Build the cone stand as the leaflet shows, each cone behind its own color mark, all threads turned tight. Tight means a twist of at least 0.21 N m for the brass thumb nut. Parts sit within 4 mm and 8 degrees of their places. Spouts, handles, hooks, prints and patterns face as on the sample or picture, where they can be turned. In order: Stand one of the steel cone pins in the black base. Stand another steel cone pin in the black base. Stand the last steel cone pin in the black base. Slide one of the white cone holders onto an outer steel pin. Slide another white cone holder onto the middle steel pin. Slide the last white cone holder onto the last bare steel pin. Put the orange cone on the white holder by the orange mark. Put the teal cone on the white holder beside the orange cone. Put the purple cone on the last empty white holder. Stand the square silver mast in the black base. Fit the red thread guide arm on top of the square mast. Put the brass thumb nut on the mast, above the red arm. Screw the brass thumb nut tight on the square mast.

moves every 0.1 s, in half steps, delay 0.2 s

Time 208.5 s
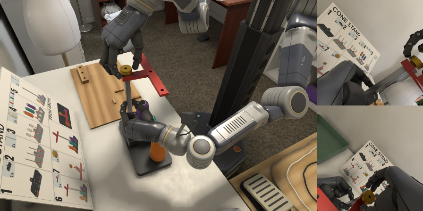C546 R486577360500600500428500431036t515521625i524572625m507572625r490540566l478539560e536575429 L486608359461500592592500539001t516464625i516442625m507455563r490457556l478458551e597604362

R499500501500390500500t500506499i500496500m500496500
R499500504500396500500t500505500i500496500m500496500
R499498504499432499500t500499500i500496500m500496500
Ri500496500m500496500
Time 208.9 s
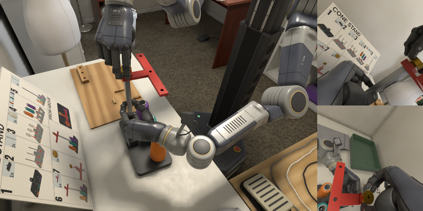C546 R486577360499600501492501400031t515524624i524570625m507569625r490540566l478539560e527571432 L486608359461500592592500539001t516464624i516442625m507455563r490457556l478458551e597604362

R503500503i500496500m500496500
R503500503500506500500i500496500m500496500
R500500503500540500500i500496500m500501500
R500500503500580500500i500495500m500501500
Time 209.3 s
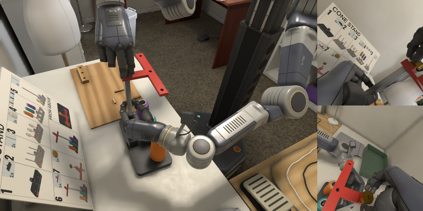C546 R486577360500600500522500402027t515523624i524564625m507565625r490540566l478539560e522564433 L486608359461500592592500539001t516464625i516442625m507455563r490457556l478458551e597604362

R502500504500602500500t500505499i500499499m500498499e556550485
R500500503501608501500t501510498i499497498m499494498r500501498l501500498
R499500501501610501500t501515497i499495498m499492497r500500497
R499498501500610500500t501512498i499495499r500500497l501500497
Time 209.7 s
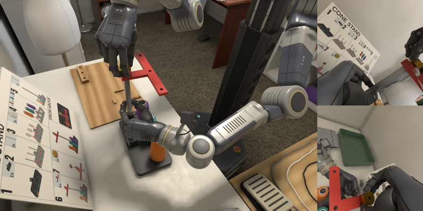C546 R486577360500600500463500407024t515524624i524562625m507565625r490540566l478539560e530574431 L486608360461500592592500539001t516464624i516442625m507455563r490457556l478458551e597604362

R500498503500608500500t501512498i499495499r500500497
R500498503500604500500t501511498m500493498l500500498
R499498504499572501500t500505499i500498499m500497499r500500499l501500500
Rt500499500i500500499m500500499r500500502l500500501
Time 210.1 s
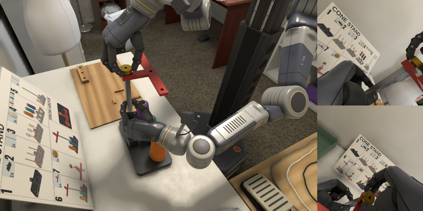C546 R486577360500600500407500464022t515526624i524561625m506565625r490540562l479539556e537572429 L486608359461500592592500539001t516464625i516442625m507455563r490457556l478458551e597604362

R500500506500478500500t500498500i500502500m500501500r500500502
R500500506501434499500t500497500i500503500m500502500l500500501
R500500503501408499500t500496500i500503500m500504500
R500500503500396500500t500496500i500503500
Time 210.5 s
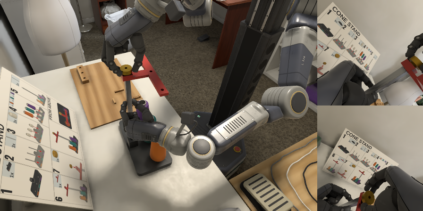C546 R486577360500600500404500471026t515524624i524564625m506566625r491540563l479539557e538568428 L486608359461500592592500539001t516464625i516442625m507455563r490457556l478458551e597604362

R500500503500392500500t500499500i500505500m500504500
R497500503500390500500i500505500r500500501l500500501
R497498503499390499500t500506500i500496500m500495500r500500503l500500502e454462507
R499498504499390499500i500496500m500495500
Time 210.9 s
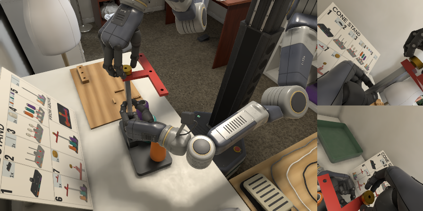C546 R486578360500600501453500412034t515521624i524569625m506571625r491540563l479539557e534576430 L486608359461500592592500539001t516464625i516442625m507455563r490457556l478458551e597604362

R500498503499412499500t500505500m500495500
R500498503500456500500t500499500i499496500m500495500
Rm500495500
Rm500500499
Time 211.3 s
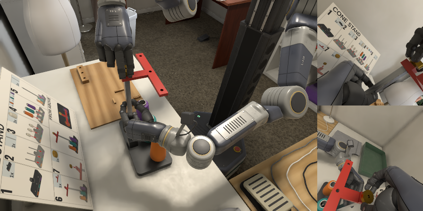C546 R486577360500600500517500401026t516525624i524566625m506566625r491540566l479539559e523565433 L486608359461500592592500539001t516464624i516442625m507455563r490457556l478458551e597604362

R502500504500520500500t499505499i500501500m500499499
R500500503500562500500t500511498i500499499m500497498r500500498l500500499
R500500503500594500500t501515497i499496499m500493498r500500497l500500497
R501500501499606501500i499494498m500493498
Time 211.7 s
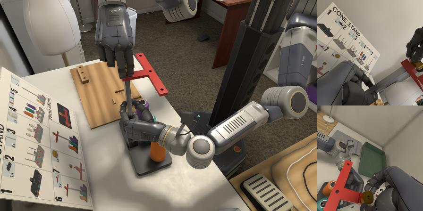C546 R486577360500600501510501401025t515524624i524564625m506565625r491540566l479539559e523566432 L486608359461500592592500539001t516464625i516442625m507455563r490457556l478458551e597604362

R501500501500610500500t503513497i499493498m500492498r500500497l501501497
R500500503500610500500r500500497e540500488
R500500503500610500500l501501498
R501500501501608501500r499500497l500500498
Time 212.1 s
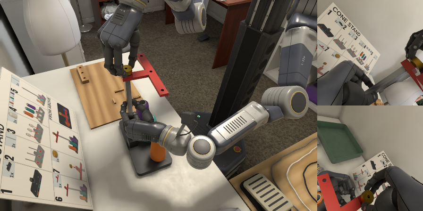C546 R486577360501600500436500423022t514526624i524563625m506564625r491540562l479540556e533576430 L486608359461500592592500539001t516464625i516442625m507455563r490457556l478458551e597604362

R500498503501592501500
R499498504500552503500r500501497l500500498
R499498504499518501500
R499498504500504500500
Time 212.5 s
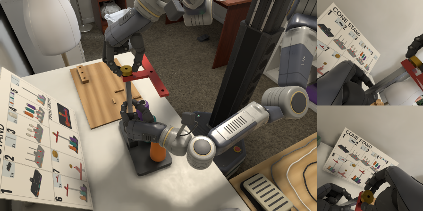C546 R486577360500600500402500483022t515526624i524564625m506564626r490540559l479540553e538567428 L487608359461500592592500539001t516464625i516442625m507455563r490457556l478458551e597604362

Rt503513497r499501498l500501499
hold
hold
Rr500502499
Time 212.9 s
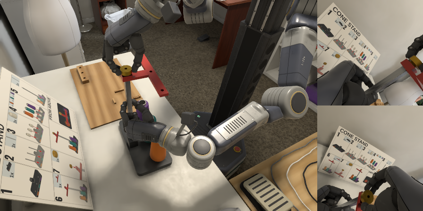C546 R486577360500600500401500486022t515526624i524564625m506564626r490541557l479541552e538565427 L486608359461500592592500539001t516464625i516442625m507455563r490457556l478458551e597604362

R503498503
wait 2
Rt503512497i499494498m499493497l500500499
R500498503500492500500t501505499i499497499m500497499l500500499
R500498503500458500500t500499500i500501500m500501500l500500501
R500500503499424499500t500498500i500502500m501502500l500500501
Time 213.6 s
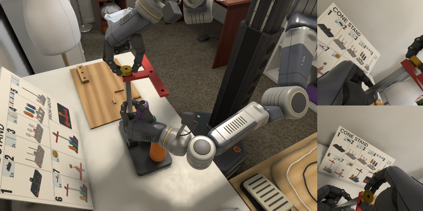C546 R486577360500600500401500486022t515526624i524564625m506564626r490543556l478542551e538565427 L486608359461500592592500539001t516464625i516442625m507455563r490457556l478458551e597604361

R499500504500404500500t499497500i500502500m500503500
R499500504500396500500t499496500i500503500m500504500
R499500504500392500500t499496500i500505500m500507500r500499502l500500501 Lt497469485
R499500504500390500500t500503500i500499500m500499499r500497510l501497507
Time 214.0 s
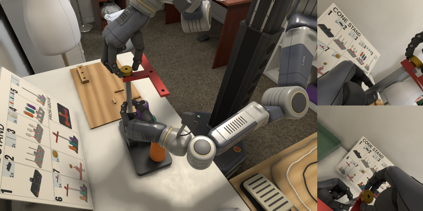C546 R486577360500600500419500441027t516524624i524566625m506566626r490543556l478542552e537574429 L486608359461500592592500539001t516464625i516442625m507455563r490457556l478458551e597604361

R500500503500390500500t500506500i500496500m500494499l501497508
R500498503500392500500t500506500m500494500
R499498504500424500500t499500500i500496500m500495500
R499498504500468500500t499500500i500496500m500501500
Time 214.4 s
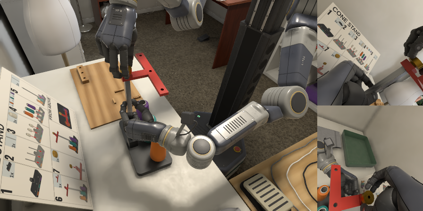C546 R486577360500600500488500401028t515524624i524567625m506567625r490540564l478539558e528572431 L486608359461500592592500539001t515464624i516442625m507455563r490457556l478458551e597604362

Ri500495500m500501499
R503500503500502500500t500506499i499500500m500498499
R500500503500532500500t501512498i499498499m500494499r500500498l501501498e524522491
R500502503500574500500m500494499r500500497
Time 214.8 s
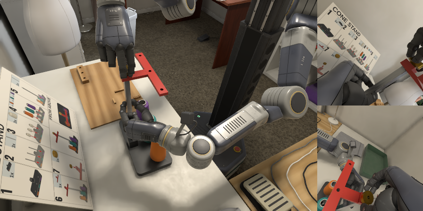C546 R486577360499600500522500403026t515524625i524563626m506566625r490540566l478539560e522564433 L486608359461500592592500539001t515464624i516442625m507455563r490457556l478458551e597604362

R500502503500600500500i499496499r500500497l501501497
R501500501500608500500t501511497i499495498m500494498r500500497
R501500501500610500500t501512496m500493497r500500497l500500498
R500500503500610500500t502514496i499494498r500500497l500500498
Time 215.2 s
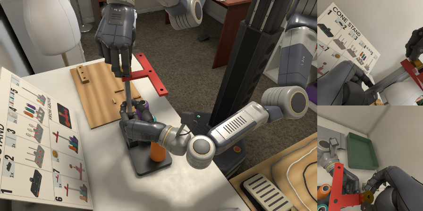C546 R486577360500600500476500403023t515526625i524564625m506565625r490540563l479540557e530573431 L486608359461500592592500539001t515464624i516442625m507455563r490457556l478458551e597604361

R500500503500608500500t502515496m499492497r500500497l500500498
R500500503500606500500r500501497l500501498
R500500503501582501500t501507499i500497500m500496499r500500499l500500499
R500500503501540501500t500499500i501500500m501500500r500500502l500500501
